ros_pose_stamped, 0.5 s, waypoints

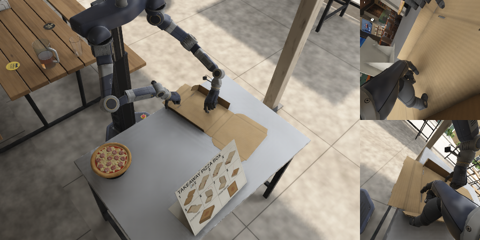R 372 38 885, 0 0 -100, 27 96 0, 54, tips 15 0 124, 15 93 125, 6 43 74, -10 40 66, -21 39 59. L 578 191 860, 35 0 -94, 1 100 0, 39, tips 15 -9 115, 15 -84 116, 6 -44 74, -10 -40 66, -21 -39 60. Base. Camera 1205 -977 2389, -37 49 -79, 77 64 4
right_pose: {position: {x: 0.3724, y: 0.0384, z: 0.8848}, orientation: {x: -0.136, y: -0.991, z: -0.001, w: 0.001}}
right_gripper: {position: 0.0536}
right_thumb: {thumb_x: 0.0146, thumb_y: -0.0001, thumb_z: 0.1244}
right_index: {index_x: 0.0146, index_y: 0.0935, index_z: 0.1253}
right_middle: {middle_x: 0.0062, middle_y: 0.0435, middle_z: 0.0743}
right_ring: {ring_x: -0.0099, ring_y: 0.0402, ring_z: 0.0659}
right_little: {little_x: -0.0213, little_y: 0.0392, little_z: 0.0594}
left_pose: {position: {x: 0.5783, y: 0.1910, z: 0.8597}, orientation: {x: 0.004, y: 0.984, z: 0.000, w: 0.176}}
left_gripper: {position: 0.0394}
left_thumb: {thumb_x: 0.0148, thumb_y: -0.0093, thumb_z: 0.1154}
left_index: {index_x: 0.0148, index_y: -0.0839, index_z: 0.1164}
left_middle: {middle_x: 0.0063, middle_y: -0.0435, middle_z: 0.0741}
left_ring: {ring_x: -0.0096, ring_y: -0.0399, ring_z: 0.0660}
left_little: {little_x: -0.0212, little_y: -0.0390, little_z: 0.0598}
base: {forward: 0.0000, left: 0.0000, turn_left: 0.000}

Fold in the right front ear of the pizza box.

right_pose: {position: {x: 0.3739, y: 0.0886, z: 0.8834}, orientation: {x: -0.136, y: -0.991, z: 0.001, w: 0.000}}
right_gripper: {position: 0.0527}
right_thumb: {thumb_x: 0.0147, thumb_y: 0.0000, thumb_z: 0.1244}
right_index: {index_x: 0.0151, index_y: 0.0930, index_z: 0.1252}
right_middle: {middle_x: 0.0062, middle_y: 0.0436, middle_z: 0.0747}
right_ring: {ring_x: -0.0100, ring_y: 0.0405, ring_z: 0.0657}
right_little: {little_x: -0.0210, little_y: 0.0389, little_z: 0.0586}
left_pose: {position: {x: 0.5774, y: 0.1914, z: 0.8537}, orientation: {x: 0.009, y: 0.984, z: -0.003, w: 0.175}}
left_gripper: {position: 0.0386}
left_thumb: {thumb_x: 0.0153, thumb_y: -0.0102, thumb_z: 0.1165}
left_index: {index_x: 0.0152, index_y: -0.0843, index_z: 0.1172}
left_middle: {middle_x: 0.0063, middle_y: -0.0435, middle_z: 0.0742}
left_ring: {ring_x: -0.0097, ring_y: -0.0397, ring_z: 0.0663}
left_little: {little_x: -0.0210, little_y: -0.0391, little_z: 0.0599}
base: {forward: -0.0001, left: -0.0002, turn_left: -0.001}
